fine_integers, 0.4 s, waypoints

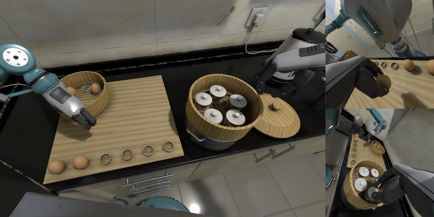R 438 -243 249, 1 0 -100, 36 93 0, 18, tips 15 30 124, 21 64 125, 4 63 125. L 355 296 123, 0 -1 -100, 34 94 -1, 33, tips 15 -23 124, 21 -71 125, 4 -71 125. Base. Head 6 54. Camera 148 8 533, 58 6 -81, 11 -99 0
43763,-24310,24944,5822,30814,47,1807,1523,3041,12407,2133,6362,12523,415,6335,12530,35531,29553,12273,-5380,-30938,111,3316,1469,-2280,12432,2120,-7080,12539,385,-7112,12503,0,0,0,1115,9484

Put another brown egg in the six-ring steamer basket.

43766,-24307,24944,5823,30816,43,1785,1579,3053,12435,2132,6369,12521,432,6273,12517,45100,37833,14849,-393,-31401,50,1861,1571,-3776,12123,2094,-6127,12327,415,-6677,12418,-1,4,2,1115,9484
